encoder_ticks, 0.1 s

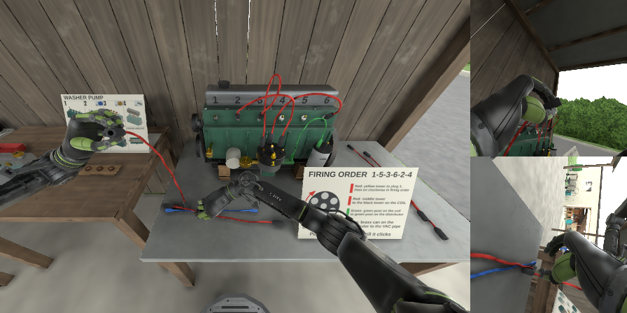R joints 47 13 -64 76 -80 59 50, 443 127 107, 37 67 -64, -87 50 1, 34, tips 15 22 125, 23 71 125, 6 72 125, -10 40 67, -22 39 59. L joints 75 81 -87 99 38 71 99, 403 269 487, -13 -99 5, -51 3 -86, 14, tips 16 -31 124, 24 -60 126, 6 -61 125, -10 -43 56, -22 -42 51. Torso joints 400. Base. Head 0 41. Camera 107 3 677, 75 0 -66, 0 -100 0
2586,2198,1318,2916,1134,2714,2617,34,15,22,125,23,71,125,6,72,125,-10,40,67,-22,39,59,2899,2970,1062,3170,2475,2857,3173,14,16,-31,124,24,-60,126,6,-61,125,-10,-43,56,-22,-42,51,400,0,0,2048,2048,2518

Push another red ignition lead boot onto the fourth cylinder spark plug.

2586,2197,1318,2916,1134,2714,2617,34,15,22,124,23,71,125,6,71,125,-10,40,67,-21,39,59,2899,2970,1063,3170,2475,2857,3173,0,17,-52,117,22,-48,122,6,-53,121,-10,-42,56,-21,-41,51,400,0,0,2048,2048,2518
